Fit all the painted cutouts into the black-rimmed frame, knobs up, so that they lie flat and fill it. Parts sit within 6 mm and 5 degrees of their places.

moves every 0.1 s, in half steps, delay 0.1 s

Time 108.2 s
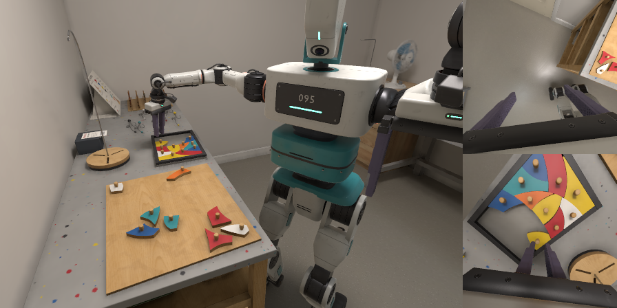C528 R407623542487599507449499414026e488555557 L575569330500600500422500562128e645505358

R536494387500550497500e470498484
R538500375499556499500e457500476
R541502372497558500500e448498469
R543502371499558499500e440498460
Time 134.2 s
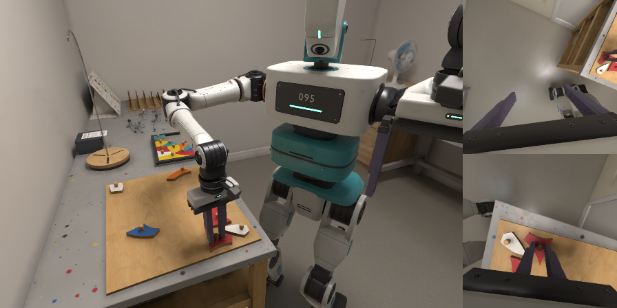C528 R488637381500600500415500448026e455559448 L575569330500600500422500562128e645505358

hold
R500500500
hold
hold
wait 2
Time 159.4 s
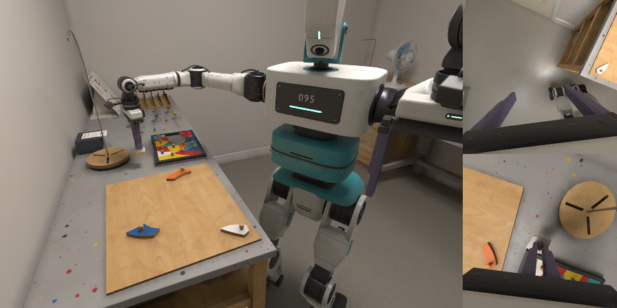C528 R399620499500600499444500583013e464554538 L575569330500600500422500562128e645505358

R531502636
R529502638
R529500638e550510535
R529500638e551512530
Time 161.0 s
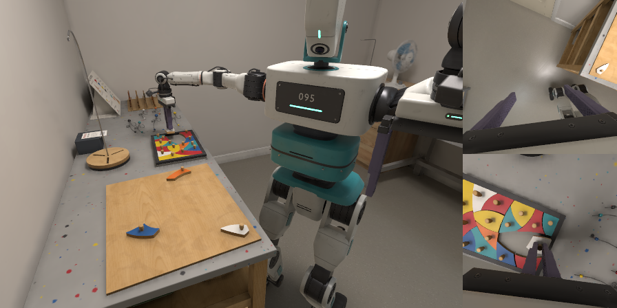C528 R413627570500600500445500583013e487559556 L575569330500600500422500562128e645505358

hold
R500506500
R500514500
R500520500
R500522500
R500522500
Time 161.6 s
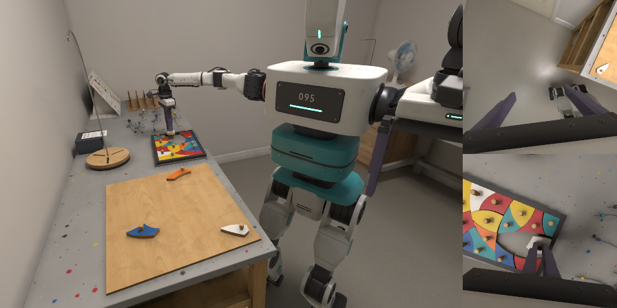C528 R413629570500600500445500583013e487560556 L575569330500600500422500562128e645505358

R500520500
R499518501
R499514501
R496510501
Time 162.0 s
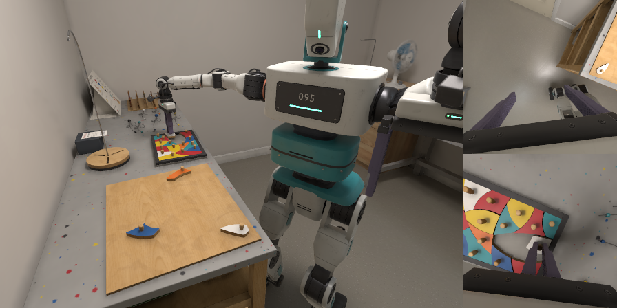C528 R413634570500600500445500583013e487561555 L575569330500600500422500562128e645505358

R491506502
hold
R497500503
hold
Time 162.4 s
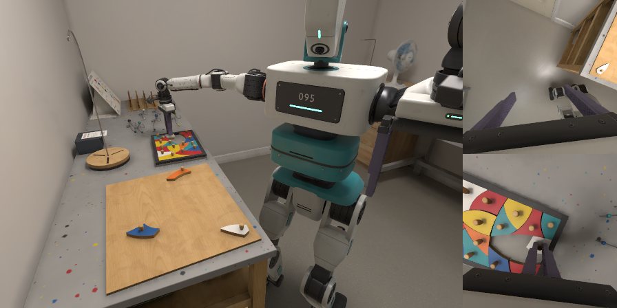C528 R412636570500600500445500583013e485561555 L575569330500600500422500562128e645505358

R497500500
hold
hold
R497500500501500501513
hold
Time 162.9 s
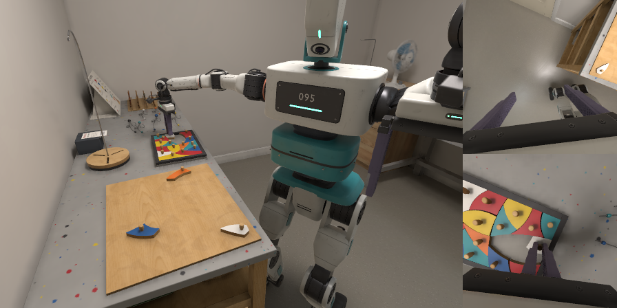C528 R412635571500600500445500583013e485561554 L575569330500600500422500562128e645505358

hold
hold
hold
hold
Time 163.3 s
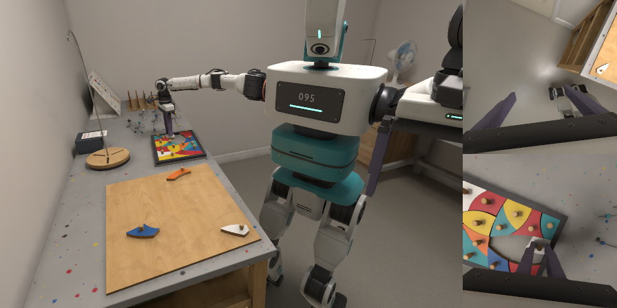C528 R412636571500600500445500583026e485561554 L575569330500600500422500562128e645505358

hold
hold
R501486501e501504501
R501470499
R502450493500498500500
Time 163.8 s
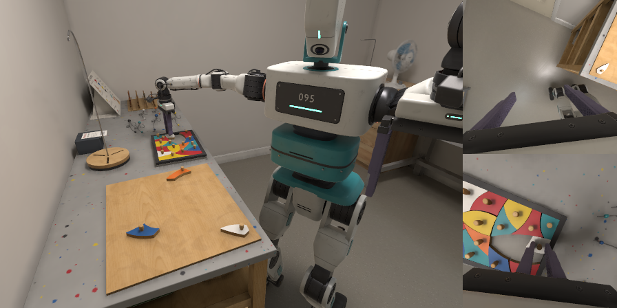C528 R412633571500600500445500583026e485561555 L575569330500600500422500562128e645505358

R504440480
R506450452500494500500
R507468421500490500500e515498508
R511484389499486499500e510504505
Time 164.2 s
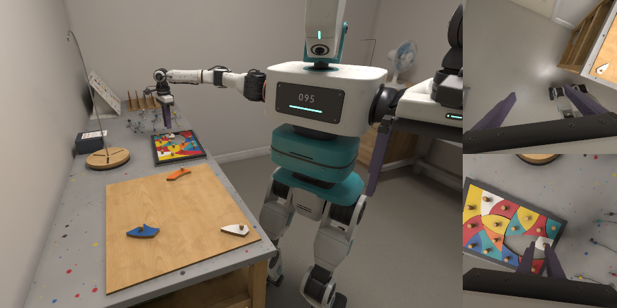C528 R413622563499600500442499581026e488558556 L575569330500600500422500562128e645505358

R514496369499484499500e504504502
R516500359499482499500e490504495
R515502355499480499500e479506489
R514502353499480499500
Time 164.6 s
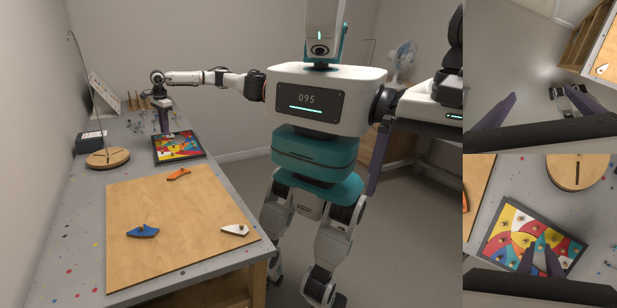C528 R416621535499600501432499573026e489559557 L575569330500600500422500562128e645505358

R514502353499482499500
R515502355497482500500
R515500355497482500500
R515500355499482499500e432496448
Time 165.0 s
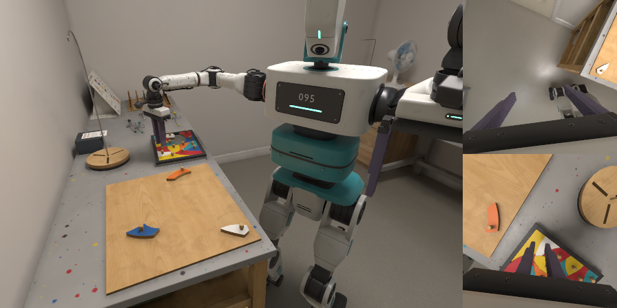C528 R419621504499600501423499563026e480557552 L575569330500600500422500562128e645505358

R515500355499482499500
R514500356497482500500
R517502356497482500500
R517500356499480499500
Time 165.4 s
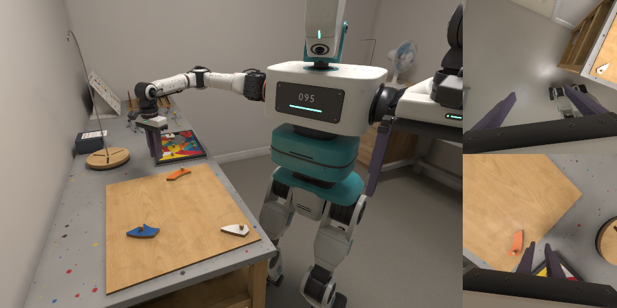C528 R423621472500600501415499552026e464555538 L575569330500600500422500562128e645505358

R514500356499480499500
R514500356497482500500
R515500358499482501500
R515500358499482501500
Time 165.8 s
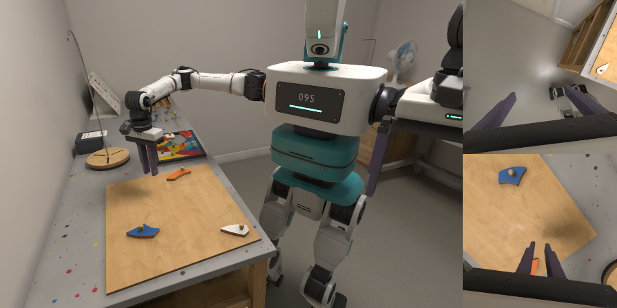C528 R426621441500600501408500539026e450551515 L575569330500600500422500562128e645505358

R514498356499482501500
R515500358499482501500
R515500366499482501500e501494375
R512500385499484501500e510494392
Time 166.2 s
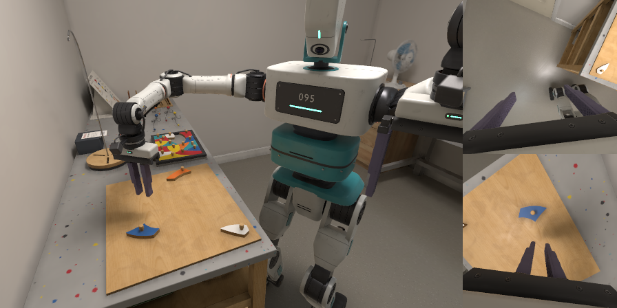C528 R430622410500600501404500527026e444550487 L575569330500600500422500562128e645505358

R507502405497488500500
R504514435497492500500
R501526462
R499532484499498501500
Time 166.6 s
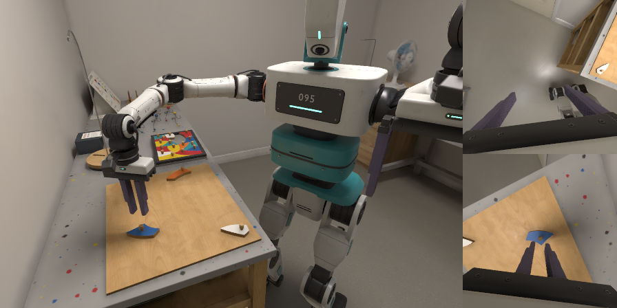C528 R432624392501600501402501519026e447550466 L575569330500600500422500562128e645505358

R497530497
R497524500
R499514501499500501500
R500506500
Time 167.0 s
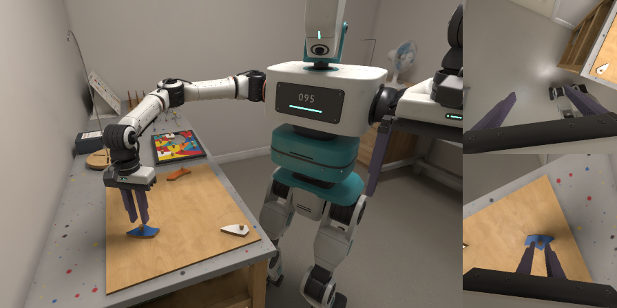C528 R432630391500600500402500518026e448553463 L575569330500600500422500562128e645505358

hold
hold
R499512499
R499522499
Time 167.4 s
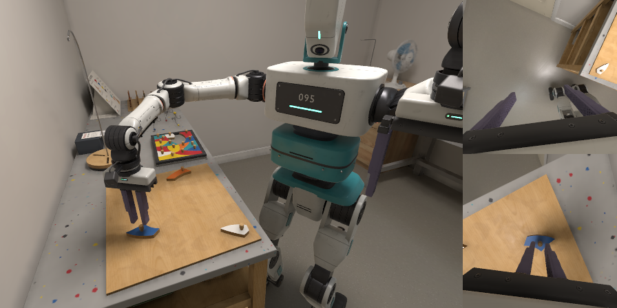C528 R432630391500600500402500518026e448553464 L575569330500600500422500562128e645505358

R499528499
R499528499
R500522500
R500512500
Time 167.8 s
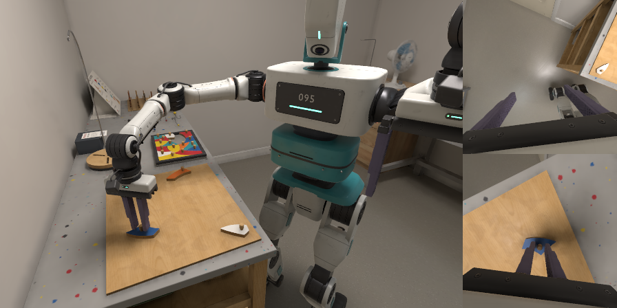C528 R431636390500600500402500518026e448556463 L575569330500600500422500562128e645505358

R500504500
hold
R500500500500500500474
hold
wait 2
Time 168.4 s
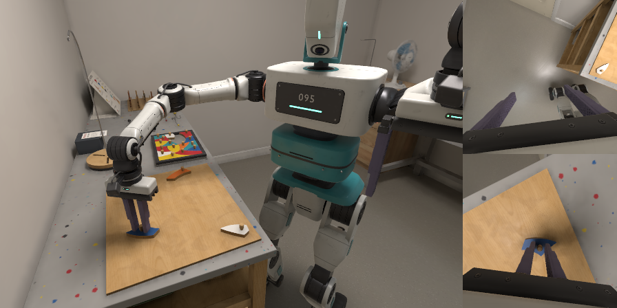C528 R431637390500600500402500518026e448557463 L575569330500600500422500562128e645505358

hold
hold
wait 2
R500486500
R499470501
